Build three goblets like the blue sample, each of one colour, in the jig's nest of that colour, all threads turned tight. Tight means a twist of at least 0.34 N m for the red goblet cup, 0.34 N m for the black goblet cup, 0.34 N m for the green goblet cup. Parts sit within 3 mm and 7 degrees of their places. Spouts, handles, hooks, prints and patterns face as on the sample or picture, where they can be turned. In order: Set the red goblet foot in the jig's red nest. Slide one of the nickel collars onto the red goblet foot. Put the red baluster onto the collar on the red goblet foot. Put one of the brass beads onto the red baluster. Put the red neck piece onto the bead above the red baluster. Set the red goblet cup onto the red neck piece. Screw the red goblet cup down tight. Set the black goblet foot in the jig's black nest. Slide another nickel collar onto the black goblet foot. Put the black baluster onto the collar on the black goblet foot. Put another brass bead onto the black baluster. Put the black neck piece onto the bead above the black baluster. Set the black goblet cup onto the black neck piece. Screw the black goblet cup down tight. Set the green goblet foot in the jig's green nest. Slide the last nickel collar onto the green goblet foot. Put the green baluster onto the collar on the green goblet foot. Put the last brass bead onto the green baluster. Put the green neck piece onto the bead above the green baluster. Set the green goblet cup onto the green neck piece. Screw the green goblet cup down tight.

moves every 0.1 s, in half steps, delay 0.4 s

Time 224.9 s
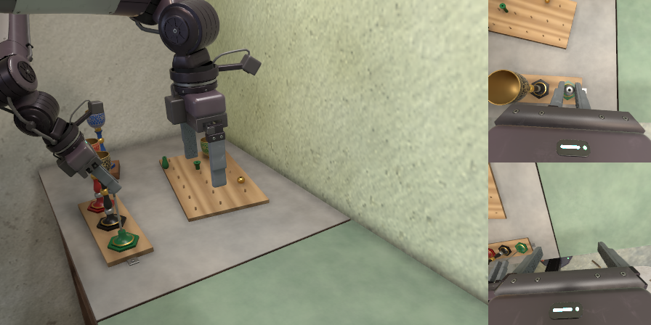C525 R483573415500600500543500410110e427497363 L429605467545586524547500412020e378506509

L497520501
L496528499
L497536501
L497550501e524524489
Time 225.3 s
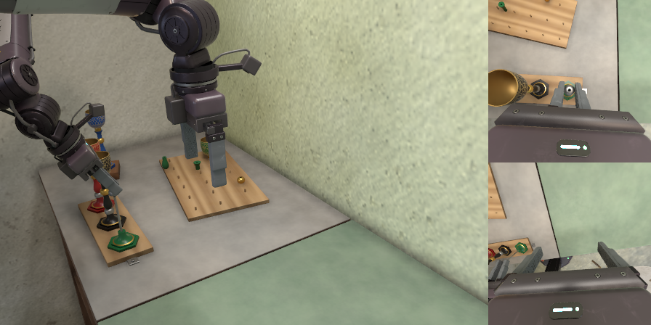C525 R483573415500600500543500410110e427497363 L429607468545586524547500412020e379507508

L497560501
L497560501
L497554501
L496540499
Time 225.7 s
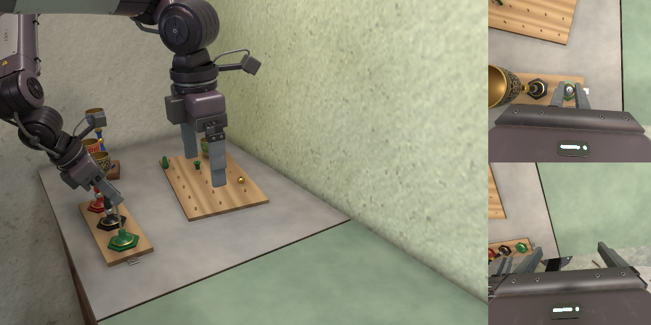C525 R483573415500600500543500410110e427497363 L429614468545586524547500412020e382510507

L496524502
L497512501
hold
hold
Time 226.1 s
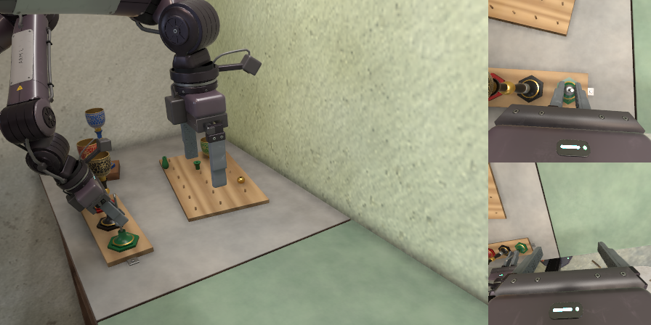C525 R484573415500600500543500410110e427497363 L429627467545586524547500412020e389518504

hold
L497500501500500500513
hold
hold
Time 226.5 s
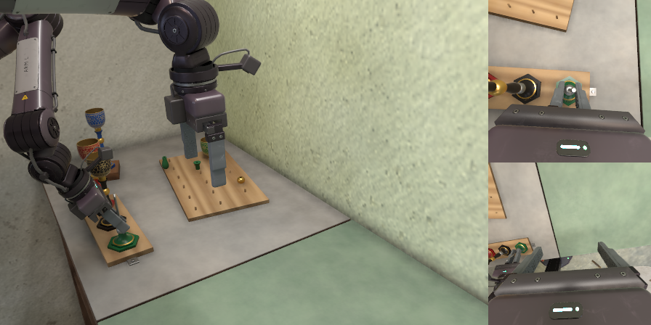C525 R483573415500600500543500410110e427497363 L429630467546586524547500412020e390520504

hold
hold
hold
hold
hold
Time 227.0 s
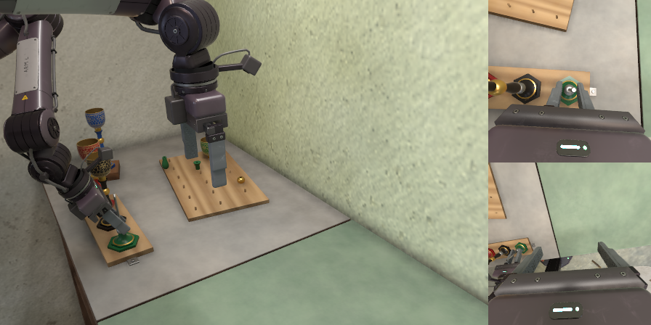C525 R483573415500600500543500410110e427497363 L429630467546586524547500412033e390520504

L497474501
L497448501
L496422502e463450516
L498404503
L503404517
L511420534500498500500
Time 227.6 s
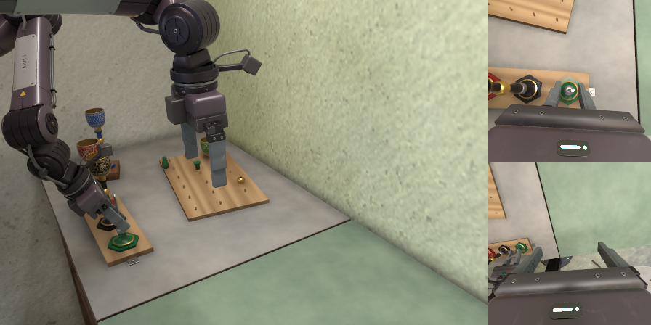C525 R484573415500600500543500410110e427497363 L429626467546586524547500412033e389519504

L526454563500496500500
L539486589500494500500
L543500601500494500500e465516553
L542500600500494500500e467516545
